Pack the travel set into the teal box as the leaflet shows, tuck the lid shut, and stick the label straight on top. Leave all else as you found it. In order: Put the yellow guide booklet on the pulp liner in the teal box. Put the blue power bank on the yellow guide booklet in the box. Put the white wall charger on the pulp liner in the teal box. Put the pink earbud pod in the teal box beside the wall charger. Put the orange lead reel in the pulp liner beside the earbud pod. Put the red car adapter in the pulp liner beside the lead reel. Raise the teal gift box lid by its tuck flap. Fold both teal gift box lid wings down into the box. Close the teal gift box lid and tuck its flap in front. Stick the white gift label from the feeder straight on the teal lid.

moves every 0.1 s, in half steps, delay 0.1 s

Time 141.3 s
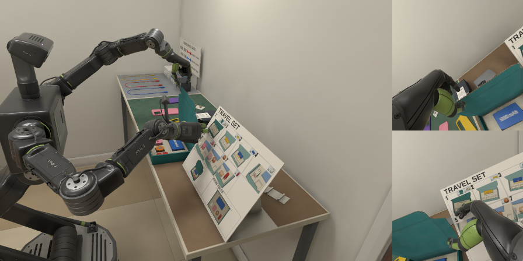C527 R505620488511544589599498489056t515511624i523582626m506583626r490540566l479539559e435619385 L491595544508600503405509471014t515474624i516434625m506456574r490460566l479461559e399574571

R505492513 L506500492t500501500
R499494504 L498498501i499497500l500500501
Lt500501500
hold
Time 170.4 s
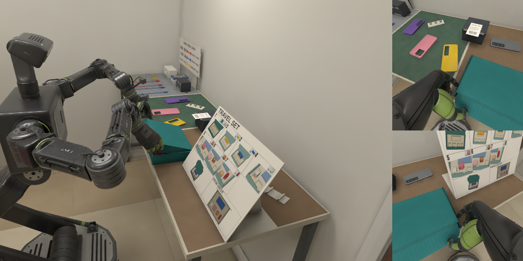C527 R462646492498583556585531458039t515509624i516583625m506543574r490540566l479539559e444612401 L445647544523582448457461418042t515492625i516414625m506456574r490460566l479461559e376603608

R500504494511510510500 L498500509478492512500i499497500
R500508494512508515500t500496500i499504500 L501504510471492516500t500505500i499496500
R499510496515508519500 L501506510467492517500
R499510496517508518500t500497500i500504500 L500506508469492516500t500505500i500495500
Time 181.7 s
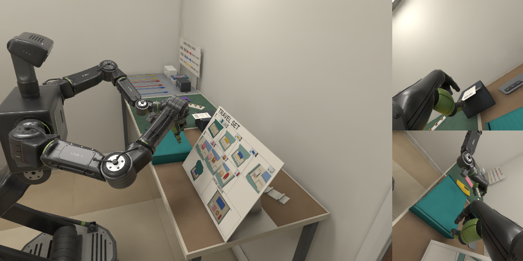C527 R488639496525596509468500595004t515533624i516560625m506544574r490540566l479539560e449622413 L492643571574561526442579479014t515474625i515433626m507456574r490460566l478461560e389602600

hold
hold
R499498498
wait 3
L507508502502500493500t500499500i500501500
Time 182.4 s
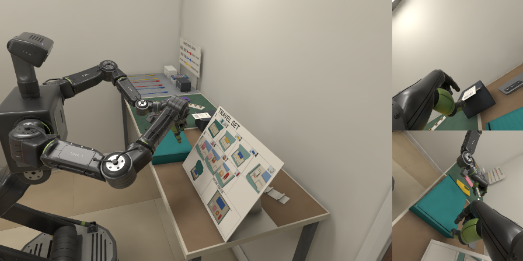C527 R488639496525596509468500595004t515533624i516560625m506544574r490540566l479539560e449622413 L492643571574561526442579479014t515474625i515433626m507456574r490460566l478461560e389602600

L518516506505500486500
L523522508506500482500
L525524510508500481500t500498500i500501500
L525520510507500486500t500494499i500506499r500500499
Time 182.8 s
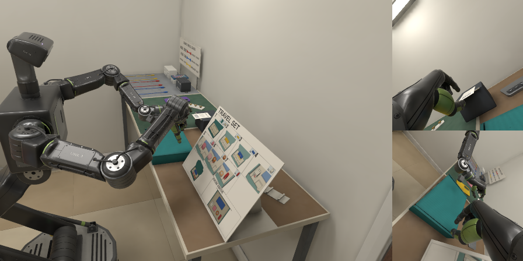C527 R488639496525596509468500595004t515533624i516560625m506544574r490540566l479539560e449622413 L498647573581551529452586482012t515472625i515434626m507457574r490460566l478461560e393610598

L525512508503500489500t500497500i500503500r499500500
L523506508t500496499i500505499r500500499e515510486
Re499494498 L518502506t500501500i500499500r500500501
L509496504t500501500i500499500
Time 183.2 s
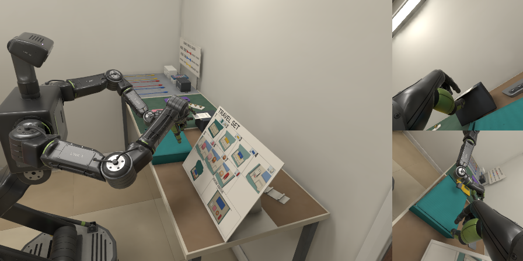C527 R488639496525597509468500595004t515533624i516560625m506544574r490540566l479539560e449622413 L503649575583547530456588484005t515468624i515439625m507457574r490460566l478461560e396613595

Lt500501500
hold
Lt500496500i500504500
hold
Li501505500
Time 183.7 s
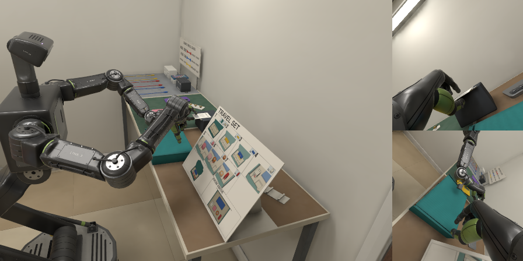C527 R488639496525597509468500595004t515533624i516560625m506544574r490540566l479539560e449621413 L504649575583547530456588484005t515467624i515439625m507457574r490460566l478461560e396613595

Lt500496500i501505500
Li501505500
Lt500497500i500505500
Lt500496500i500505500
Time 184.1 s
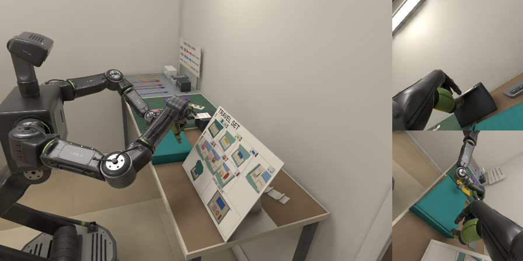C527 R488639496525596509468500595004t515533624i516560625m506544574r490540566l479539560e449621413 L504649575583547530456588484000t515463624i517445626m507457574r490460566l478461560e396613595

hold
Lt499500500i500502499
Lt500496499i501506498r500500499l501500499
Lt501491497i502510496m500500497r500500497l501500497
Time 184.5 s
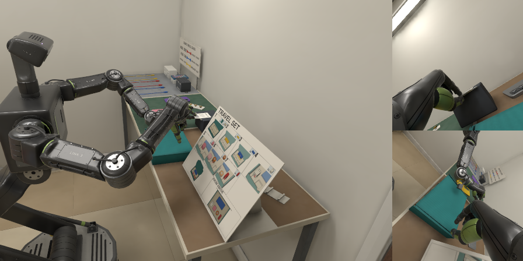C527 R488639496525596509468500595004t515533624i516560625m506544574r490540566l479539560e449621413 L503649575583547530456588484000t515463625i516447626m507457574r490460566l478461560e396613595

Lt501488496i502511496
Lm500500497r500500497l501500497
Li502511496m500500497r500500497l501500497
Li502512496m500500497
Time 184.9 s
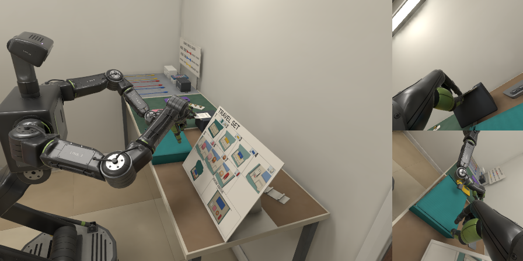C527 R488639496525596509468500595004t515533624i516560625m506544574r490540566l479539560e449621413 L504649575583546530457589484000t515461624i517448625m507457571r490460563l479461556e396613595

Lm500500497r500500497l500500498
Lm500500497r500500497l500500498
hold
Lt501489496m500500497r500499497l500499498
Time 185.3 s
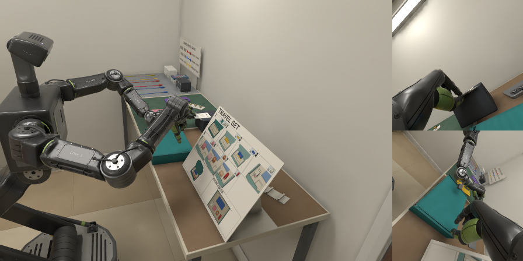C527 R488639496525596509468500595004t515533624i516560625m506544574r490540566l479539560e449621413 L503649575583546530457589484000t515461624i517449625m507456567r490460559l479461553e396613595

hold
L495490497
L491480496i501510496m500499498r500499499l500499499
L484470494
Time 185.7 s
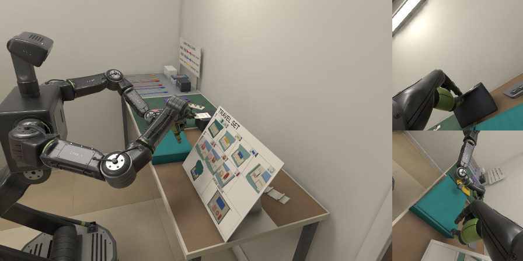C527 R488639496525597509468500595004t515533624i516560625m506544574r490540566l479539560e449621413 L503648575583547530456589484000t515461624i517450625m507456564r490459557l479460552e396612595

L478460493
L478454493t502489496r499499499l500499500
L477452492e484474510
L480458493e486472508
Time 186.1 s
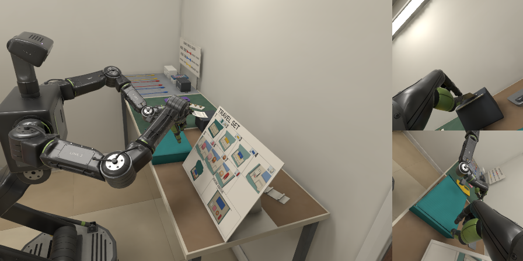C527 R488639496525596509468500595004t515533624i516560625m506544574r490540566l479539560e449621413 L499640573583547530456588484000t515462624i517451625m507455563r490458556l478459551e392607598

L484466494e489476505
L489478497
hold
Li501507497r500499500
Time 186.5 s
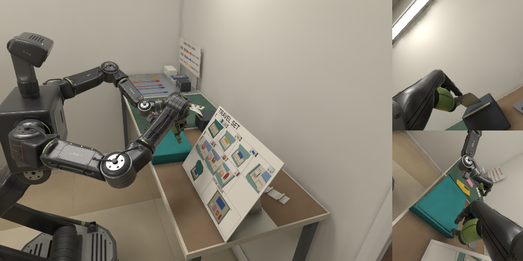C527 R488639496525596509468500595004t515533624i516560625m506544574r490540566l479539560e449621413 L496634572583547530456588484000t515462624i517452625m507455563r490458556l478458551e390604599

hold
L497498495
L486496477
L474494455
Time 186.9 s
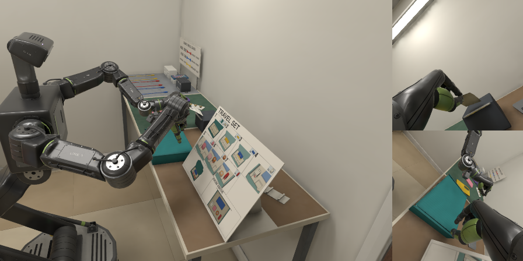C527 R488639496525597509468500595004t515533624i516560625m506544574r490540566l479539560e449621413 L496634572583547530456588484000t515462624i517451625m507455563r490457556l478458551e391604599

L461494430
L452496411e530496472
L447498400498500499500e538500463
R499498502 L444502395495500497500e544506455
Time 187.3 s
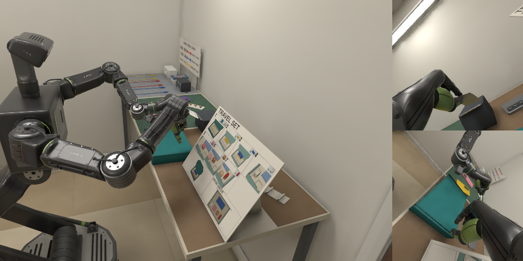C527 R488639496525596509468500595004t515533624i516560625m506544574r490540566l479539560e449621413 L487634556583547530456588484000t515462624i517451625m507455563r490457556l478458551e396603594

R494500524 L442512395493500496500e550518446
R491498552 L445514399490498494500e554528436
R489500577 L447522406488498493500e553538433
R489500594 L453528421488498493500t503488496i501506498e545544435
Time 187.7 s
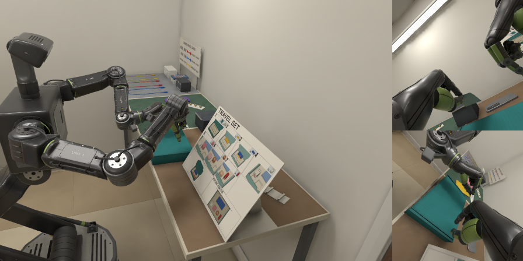C527 R487639504525597509468499595004t515533624i516560625m506544574r490540566l479539560e451621421 L475637533585546527459589478000t515462624i517451625m507455563r490457556l478458551e407609581

R486502603500502500500 L466536449494500493500
R485502601e504498548 L479540475498500494500e514548476
R488514582e501496566 L485540491501500496500e504554491
R492526558 L491536496501500496500e499552496
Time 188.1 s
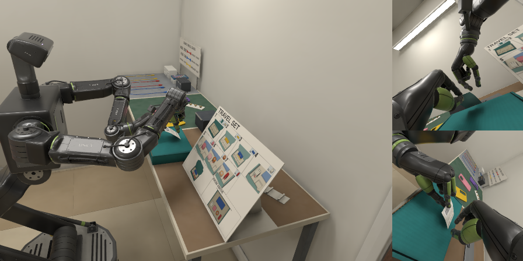C527 R485640525525596509469499595004t515533624i516560625m506544574r490540566l479539560e452619437 L469645523587543526464589474000t515461624i517450625m507455563r490457556l478458551e411619575

R495534528 L491534498501500496500e496550499
R497530505 L491528498e494544500
R497518497 L495516497501500498500e495528503
L498504499
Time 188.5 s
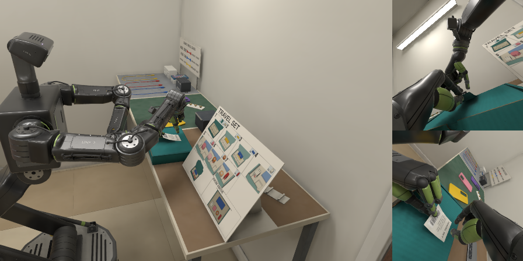C527 R484647530525597508469500595004t515533624i516560625m506544574r490540566l479539560e451622440 L467652523588541526466590475000t515461624i517450625m507455563r490457556l478458551e410628575

hold
hold
hold
L492498502500504500500
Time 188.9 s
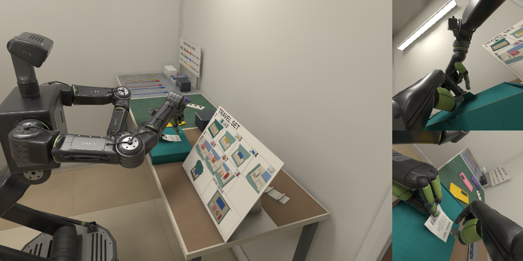C527 R484648530525597509469499595004t515533624i516560625m506544574r490540566l479539560e451622439 L467652523588540526466591475000t515461624i517450625m507455563r490457556l478458551e410628575

L486498504500506500500e489508520
L483498505500506500500e487512520
L485498504500506500500e488512516
L490498503e491508513
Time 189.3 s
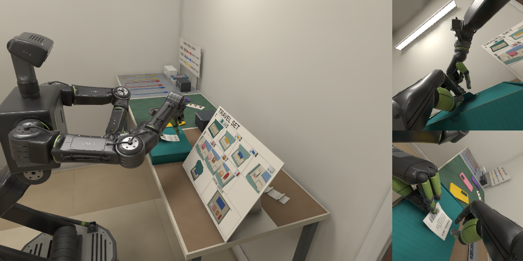C527 R484648530525597509469499595004t515533624i516560625m506544574r490540566l479539560e451622439 L465652523589540523465591476000t515461624i517450625m507455563r490457556l478458551e407630579

hold
hold
R498500501
R496514499 Lt503488496
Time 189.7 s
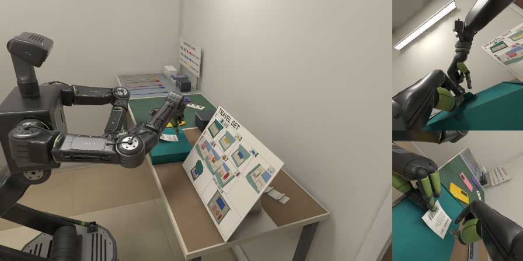C527 R484648530525597509469499595004t515533624i516560625m506544574r490540566l479539560e451622439 L464652524589540522465591477000t515461624i517450625m507455563r490457556l478458551e407630579

R493528496498502499500
R492532494498504499500
R490528494
R486520495
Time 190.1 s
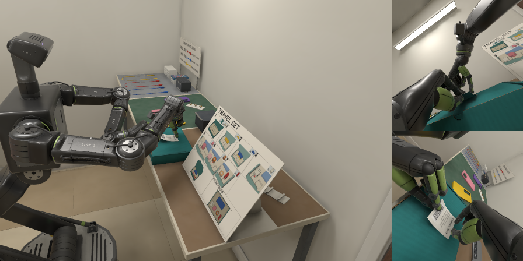C527 R483654529525597507471501596004t515533624i516560625m506544574r490540566l479539560e451625437 L464652524589540522465591477000t515460624i517450625m507455563r490457556l478458551e407630579

R484516496
hold
R493514498
R495512497t503500500i500502501
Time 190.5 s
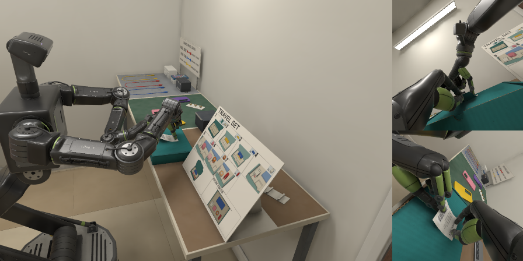C527 R481654529526596508471500596004t513533624i516559625m506544574r490540566l479539560e451626436 L464652524589540522465591477000t516460624i517450625m507455563r490457556l478458551e407630579

hold
R495512497i499503501
Rt503500500
hold
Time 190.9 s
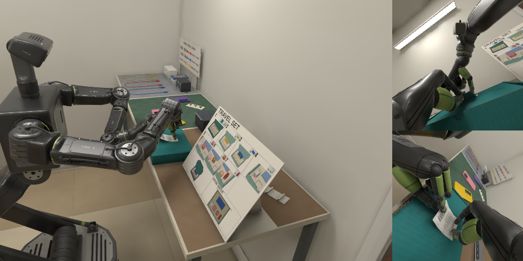C527 R481654529526596508471500596003t514533624i516560625m506544574r490540566l479539560e451626436 L464652524589540522465591477000t516460624i517450625m507455563r490457556l478458551e407630579

hold
Ri499503501 Lt502494498i501504498
R496510499t502500501i499504501 Lt499500500i500499500
Lt500502500i500498501
Rt502499501 Lt500504500i499495501
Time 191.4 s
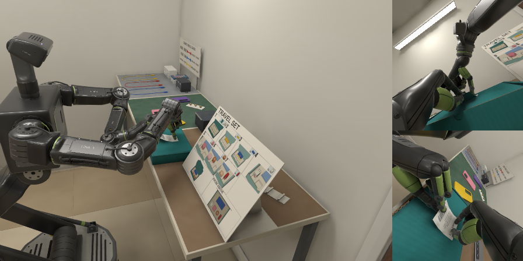C527 R481654529526596508471500596003t515534624i516560625m506544574r490540566l479539560e451626436 L464652524589540522465591477000t515461624i517450625m507455563r490457556l478458551e407630579

Lt500508500i498486501m500501503r500501502l500501501
Lt500509500i498487500m500500506r500502504l500500503
R496512499 Lt500509500i499492499m500500506r500501503l500501504
Rt502498500 Lt501507500i500498499m500500507r500501506
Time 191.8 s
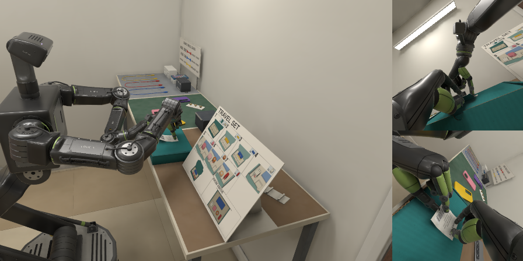C527 R481654529526596508471500596003t515534625i515560625m506544574r490540566l479539560e451626436 L464652524589540522465591477005t515468624i516441626m507456566r490458558l478459552e407630579

R496510499 Ll501502505
L496496499i500501500m500501504r500501505l501502503e496510501
Lm500500502r500500502l501501503e493518504
L493498498t501503501r500500502
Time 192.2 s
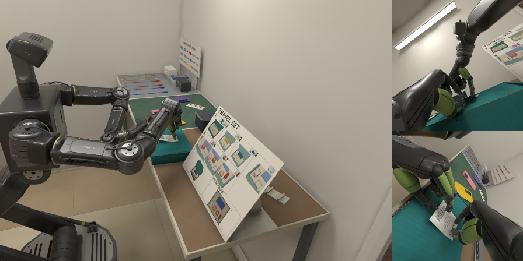C527 R481654529526596508471500596004t515533624i516560625m506544574r490540566l479539560e451626436 L464652524589540522465591477009t515472624i516439625m507457573r490460565l478461558e406632580

Ri499504501 L491498496t501502501l500500501e495514503
Ll500500501e493520504
Ri499505501 L493498496t500500501
Rt501498500 L493498498
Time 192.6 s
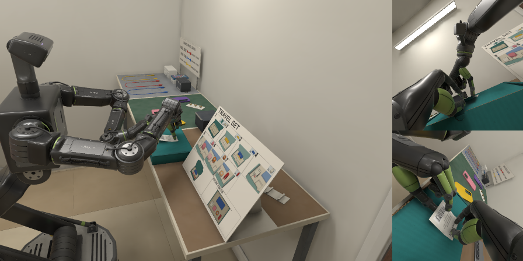C527 R481654529526596508471500596004t515533624i516560625m506544574r490540566l479539560e451626436 L464652524589540522465591477010t515473625i516439625m507456574r490460566l478461559e405635581

Rt501498501 Lt500499500
hold
Lt500498499
Lt500495499
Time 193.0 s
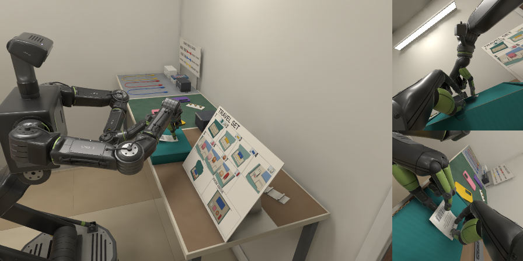C527 R481654529526596508471500596004t515533624i515561625m506544574r490540566l479539560e451626436 L463652523589540522465591477010t515473625i516439625m507456574r490460566l478461560e405635581

L496500499
L487498497e496512499
L480496493e494520500
L476496494e493522498
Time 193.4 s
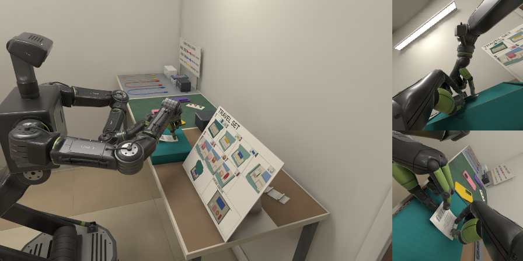C527 R481654529526596508471500596004t515533625i515561625m506544574r490540566l479539560e451626436 L461651523589540522465591477005t515468624i516439625m507456574r490460566l478461560e404637581

L474490503e487520507
Rt501497500 L472476518e474520527
L471468541501506502500e448516561
L475468571504518509500e406498605
